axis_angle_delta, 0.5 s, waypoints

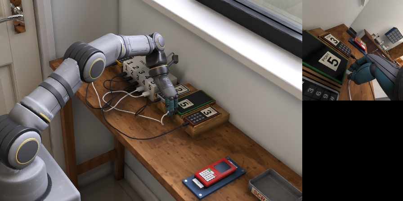R 571 41 844, 3 -7 -100, -24 -97 6, 4, tips 10 34 103, 18 50 105, 3 52 106. Base. Camera -150 -768 1689, 50 63 -60, 80 -59 5

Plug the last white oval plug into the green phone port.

position: -0.2 -0.1 0.0; rotation: -0.10 0.05 0.99 0.5; gripper: 0.0; thumb: 1.1 4.2 -3.3; index: -0.3 -3.2 -2.0; middle: 0.1 -2.1 -1.1
base: 0.0 0.0 0.0
